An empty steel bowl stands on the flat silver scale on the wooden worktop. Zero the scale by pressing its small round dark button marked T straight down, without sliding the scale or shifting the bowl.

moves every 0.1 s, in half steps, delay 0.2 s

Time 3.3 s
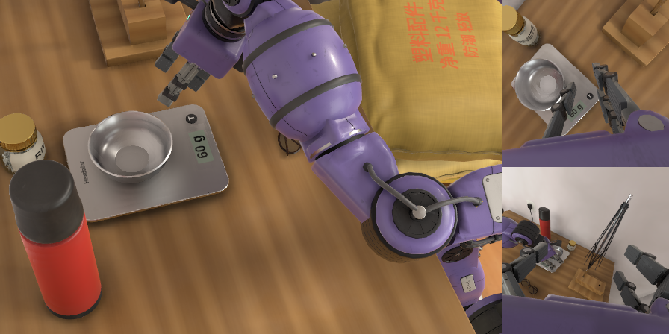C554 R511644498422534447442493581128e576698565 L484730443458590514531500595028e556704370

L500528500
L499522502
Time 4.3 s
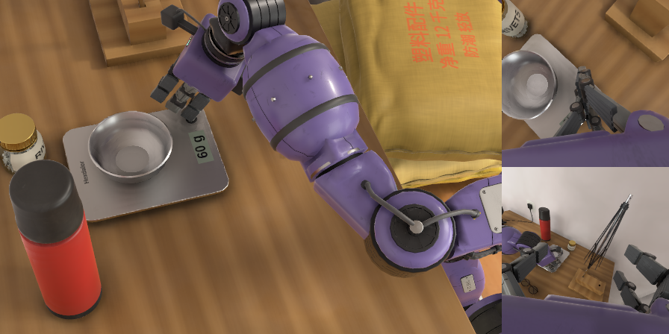C554 R511644498422534447442493581128e576698565 L484739443458590514531500595000e557708369

L501486498
L500466500
L500448500499500502540
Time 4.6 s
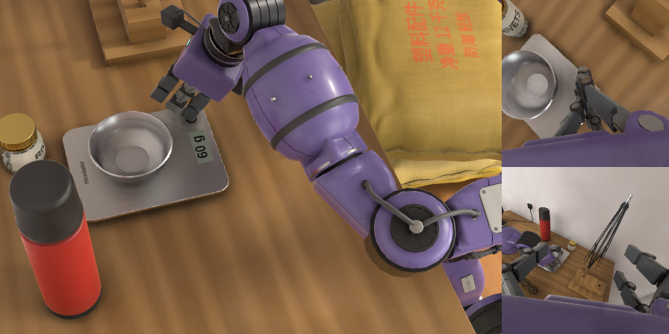C554 R511644498422534447442493581128e576698565 L484739443458590514531500595000e557707369

L504434496501502503540
L512428488503502504540
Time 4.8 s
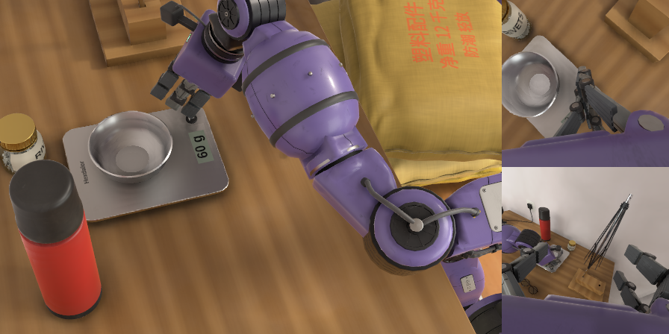C554 R511644498422534447442493581128e576698565 L484734443458590514531500595000e556704370

L525430472504506506540e509486464
L537438456506508510540e518498440
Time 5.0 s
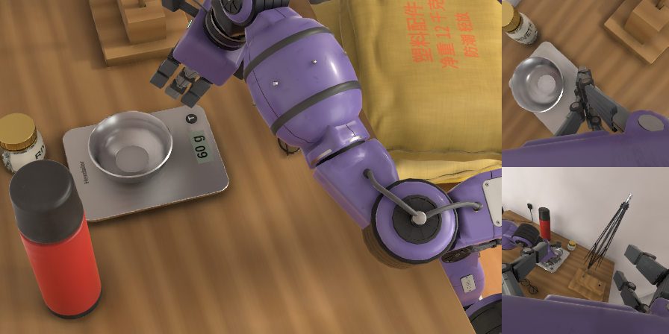C554 R511644498422534447442493581128e576698565 L485727442457589515532500595000e556700368

L547452445509510513540
L554464440509512513540
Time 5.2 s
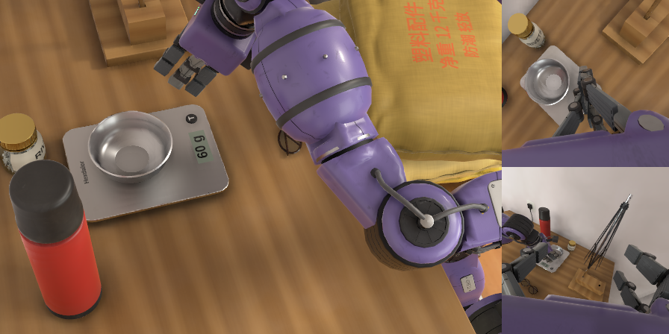C554 R511644498422533447442493581128e576698565 L488719439454587517534499594009e558700361

L558474437508512511540
L558482437508510511540
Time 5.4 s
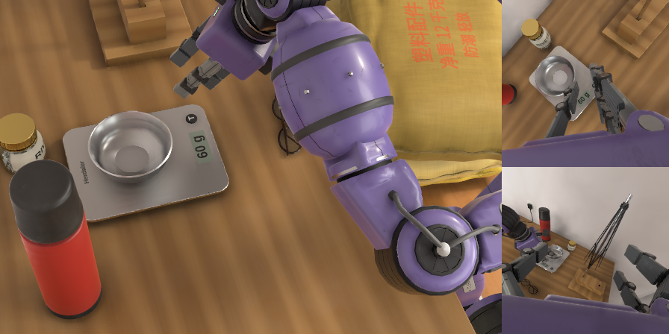C554 R511644498422533447442493581128e576698565 L494714432450584522538498592045e562702352

L552488441507508508540
L545492449504506504537
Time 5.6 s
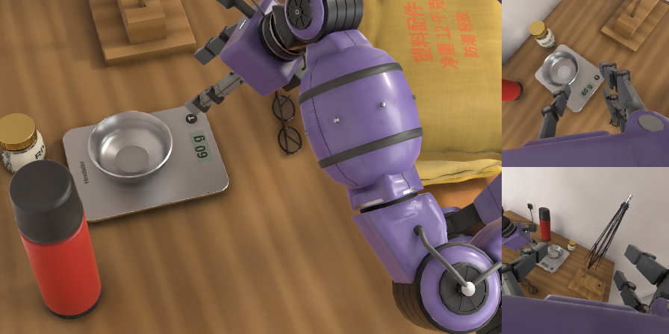C554 R511644498422533447442493581128e576698565 L500711425447581527542497591082e568704342

L534496463501504503500
L523498476
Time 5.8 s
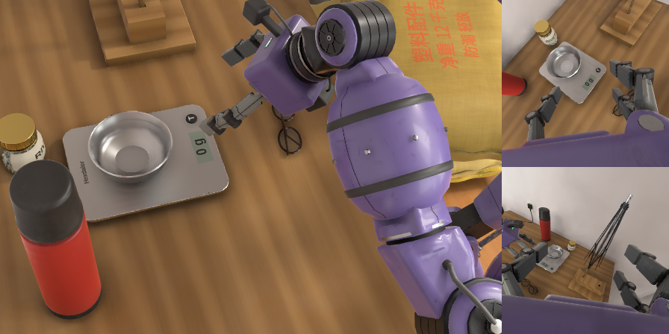C554 R511644498422533447442493581128e576698565 L506710419445578530545496589111e573706335

L511500487
L503500495
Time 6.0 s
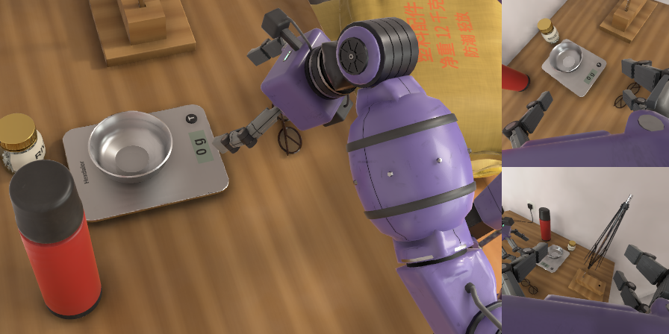C554 R511644498422533447442493581128e576698565 L510709416445577531546497589128e576706332

hold
hold
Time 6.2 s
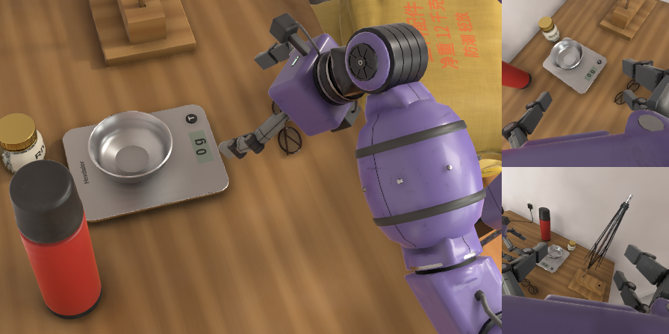C554 R511644498422534447442493581128e576698565 L511709415445577531546497589128e576706332

hold
hold
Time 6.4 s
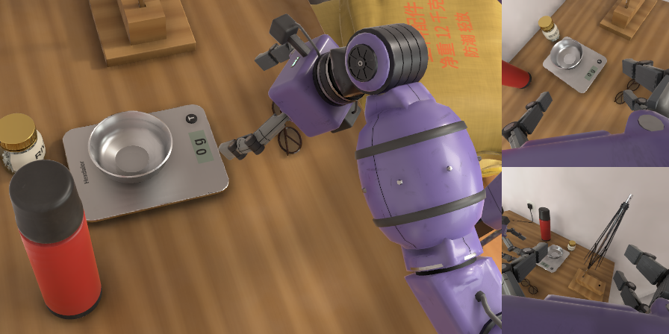C554 R511644498422534447442493581128e576698565 L511709414445578531546497589128e576706332

hold
hold
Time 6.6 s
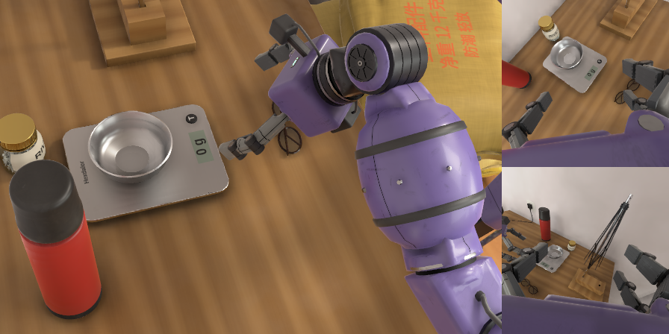C554 R511644498422534447442493581128e576698565 L511709414445578531546497589128e576706332

hold
hold
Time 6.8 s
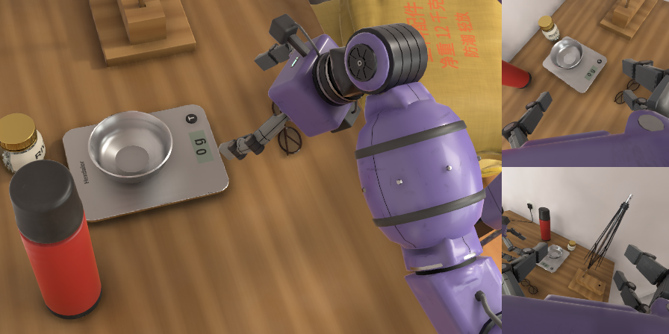C554 R511644498422534447442493581128e576698565 L511709414445578531546497589128e576706332

hold
hold
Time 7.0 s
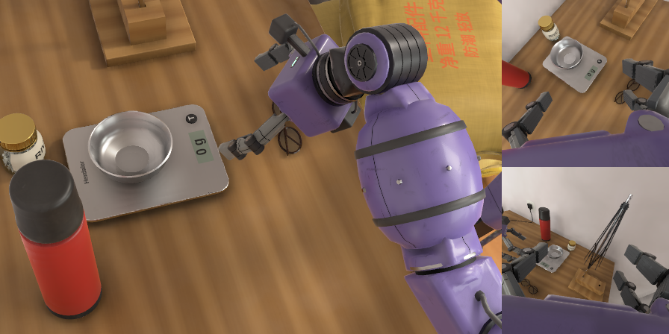C554 R511644498422534447442493581128e576698565 L511709414445578531546497589128e576706332

done
